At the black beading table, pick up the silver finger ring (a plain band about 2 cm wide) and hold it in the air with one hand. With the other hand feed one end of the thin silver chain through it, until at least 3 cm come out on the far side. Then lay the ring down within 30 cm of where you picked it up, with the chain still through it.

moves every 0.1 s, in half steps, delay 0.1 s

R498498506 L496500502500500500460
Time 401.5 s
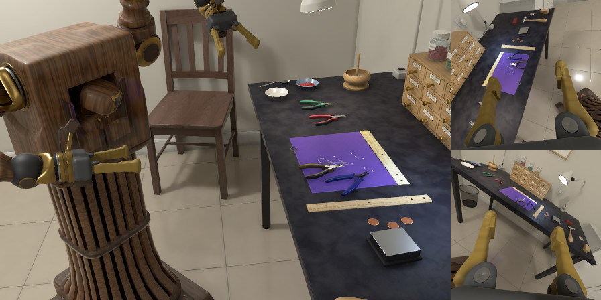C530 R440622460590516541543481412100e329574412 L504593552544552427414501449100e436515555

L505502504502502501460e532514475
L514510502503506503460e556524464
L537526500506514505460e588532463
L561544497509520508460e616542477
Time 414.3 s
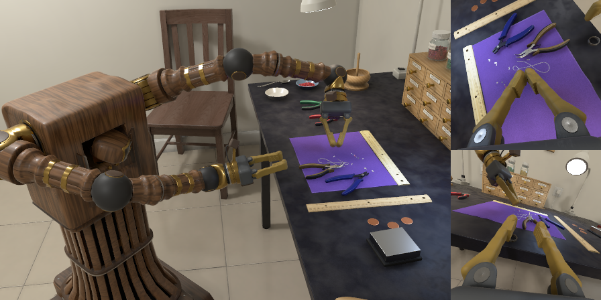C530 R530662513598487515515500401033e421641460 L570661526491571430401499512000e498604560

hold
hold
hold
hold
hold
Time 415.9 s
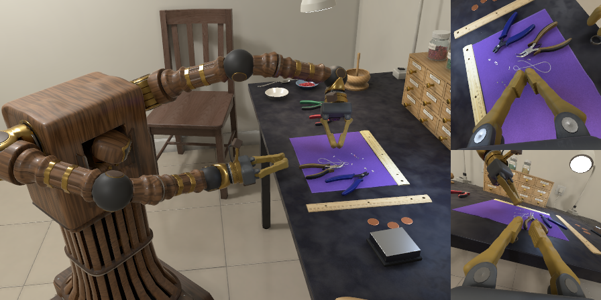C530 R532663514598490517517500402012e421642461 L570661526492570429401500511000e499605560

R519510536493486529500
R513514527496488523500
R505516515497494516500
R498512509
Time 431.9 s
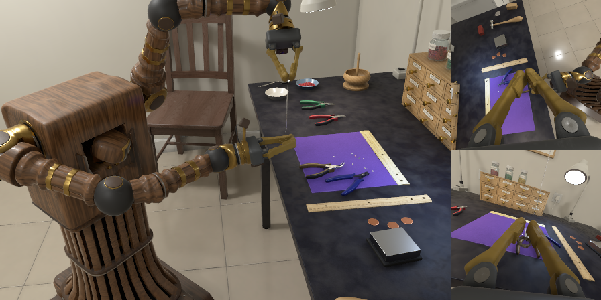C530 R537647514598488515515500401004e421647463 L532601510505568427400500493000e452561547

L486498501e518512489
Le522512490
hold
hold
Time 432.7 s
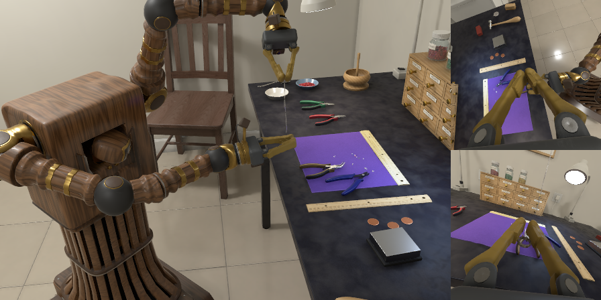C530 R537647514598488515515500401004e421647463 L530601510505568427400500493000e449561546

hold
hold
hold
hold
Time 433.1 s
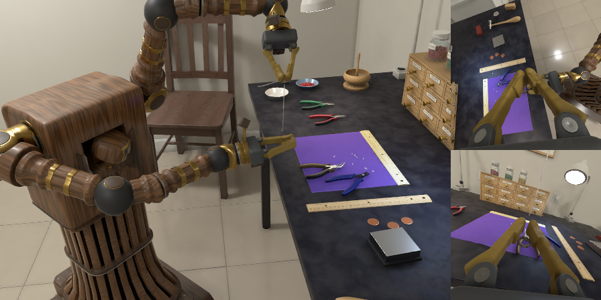C530 R537647514598488515515500401004e421647463 L530601510505568427400500493000e449561546

hold
hold
hold
hold
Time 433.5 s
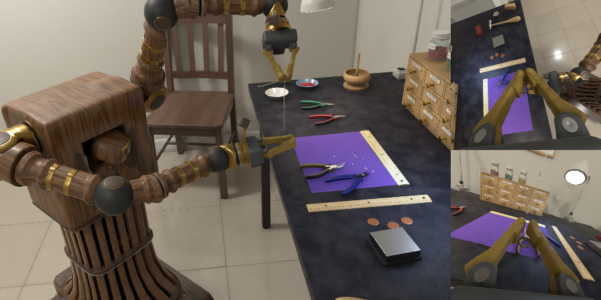C530 R537647514598488515515500401004e421647463 L530601510505568427400500493000e449561546

hold
hold
hold
hold
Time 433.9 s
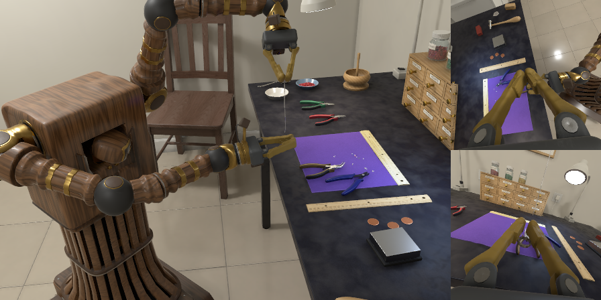C530 R537647514598488515515500401004e421647463 L530601510505568427400500493000e449561546

hold
hold
hold
hold
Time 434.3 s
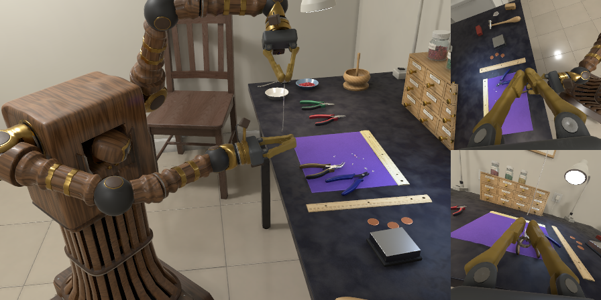C530 R537647514598488515515500401004e421647463 L530601510505568427400500493000e449561546

hold
hold
hold
hold
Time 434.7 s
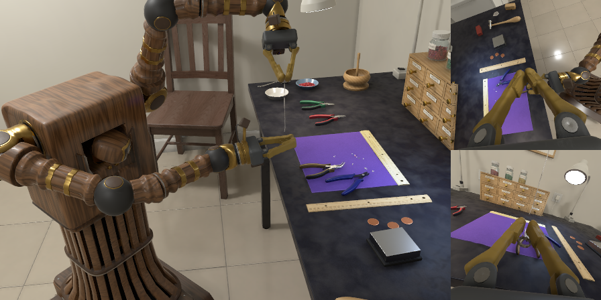C530 R537647514598488515515500401004e421647463 L530601510505568427400500493000e449561546

hold
hold
hold
hold
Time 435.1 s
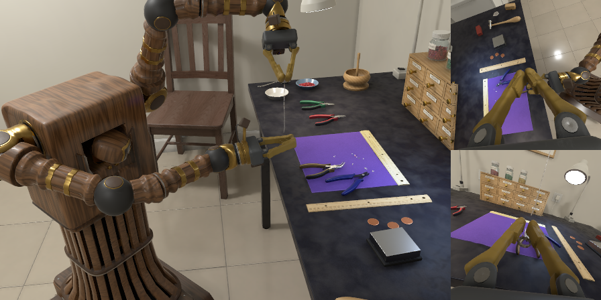C530 R537647514598488515515500401004e421647463 L530601510505568427400500493000e449561546

hold
hold
hold
hold
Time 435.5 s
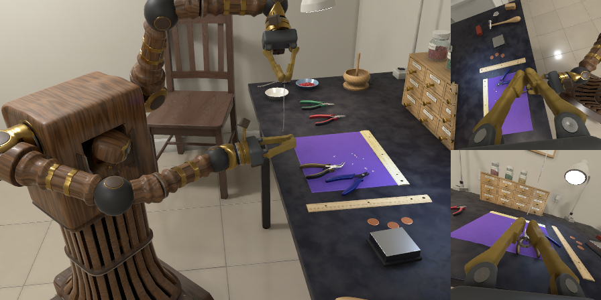C530 R537647514598488515515500401004e421647463 L530601510505568427400500493000e449561546

hold
hold
hold
hold
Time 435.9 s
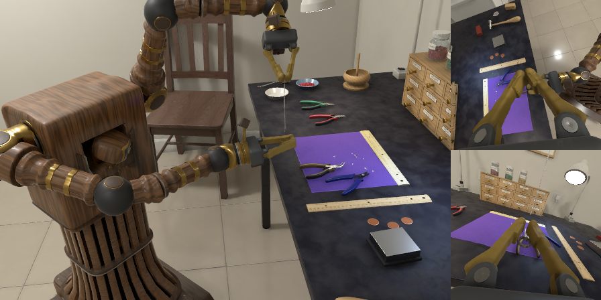C530 R537647514598488515515500401004e421647463 L530601510505568427400500493000e449561546

hold
hold
hold
hold
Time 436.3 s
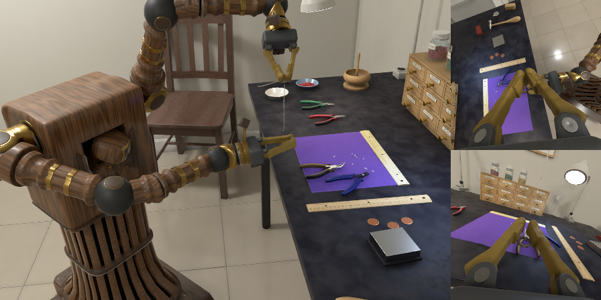C530 R537647514598488515515500401004e421647463 L530601510505568427400500493000e449561546

hold
hold
hold
hold
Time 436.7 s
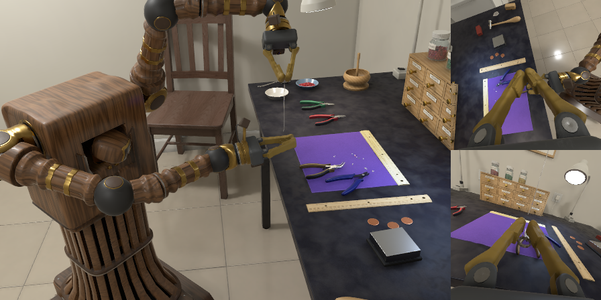C530 R537647514598488515515500401004e421647463 L530601510505568427400500493000e449561546

hold
hold
hold
hold
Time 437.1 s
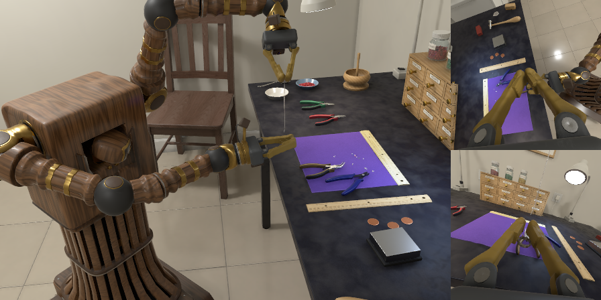C530 R537647514598488515515500401004e421647463 L530601510505568427400500493000e449561546

L496500502
L496504502
L494508500
L494514500
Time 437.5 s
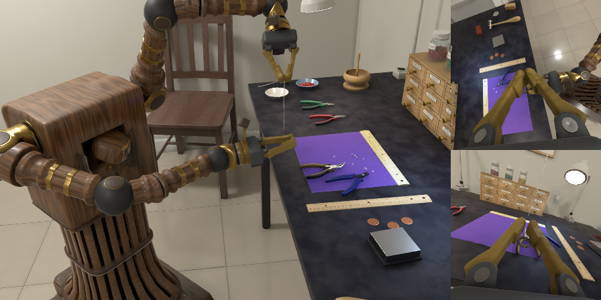C530 R537647514598488515515500401004e421647463 L530601510505568427400500493000e449561546

L494518500
L494522500
L494522500
L496524502
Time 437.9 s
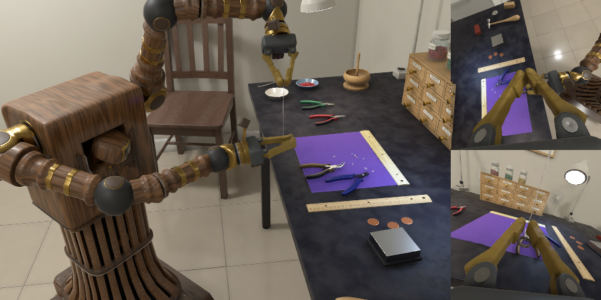C530 R537647514598488515515500401004e421647463 L530604510505568427400500493000e449561545

L496526502
L499528502
L499528502
L497526503
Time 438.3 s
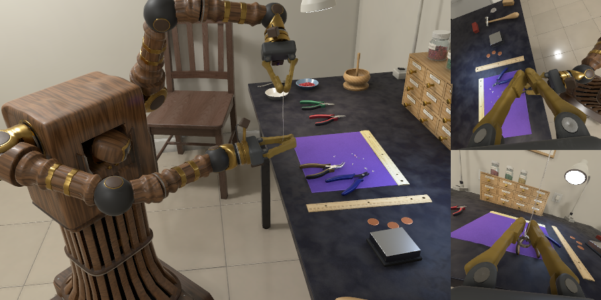C530 R537647514598488515515500401004e421647463 L530609510505568427400500493000e449561545

L496528502e529522482
L496530502e528522480
L496532502e530522481
L497536503e531522482
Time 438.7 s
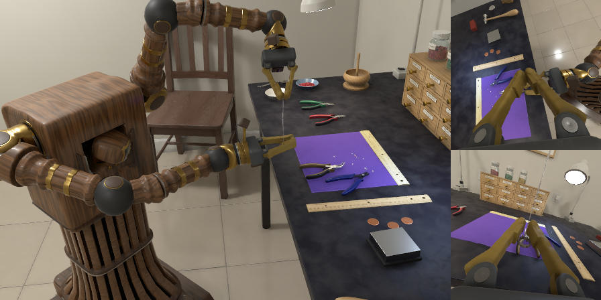C530 R537647514598488515515500401004e421647463 L530614510505568427400500493000e450562544

L497538503e533522484
L497540503e533524484
L496540502
L497536503
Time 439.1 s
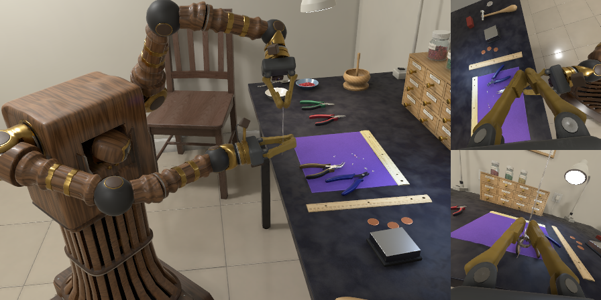C530 R537647514598488515515500401004e421647463 L529620510505568427400500493000e451563542

L497530503
L499520502
hold
hold
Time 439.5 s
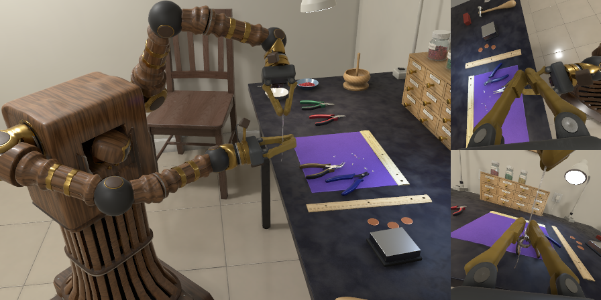C530 R537647514598488515515500401004e421647463 L530625510505568427400500493000e452565542

hold
hold
hold
hold
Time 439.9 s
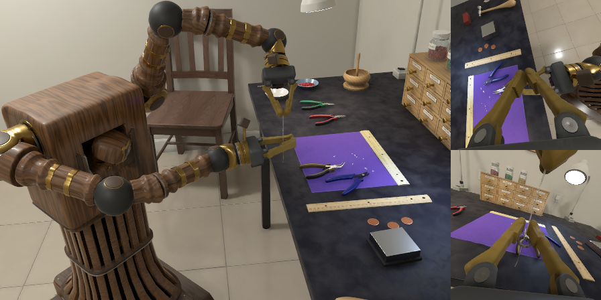C530 R537647514598488515515500401004e421647463 L530625510505568427400500493000e453565542

hold
hold
hold
hold
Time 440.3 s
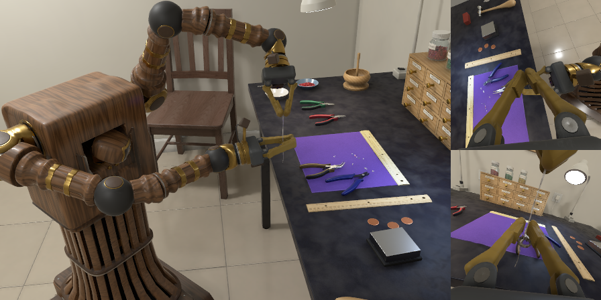C530 R537647514598488515515500401004e421647463 L530625510505568427400500493000e453565542

hold
hold
hold
hold
hold
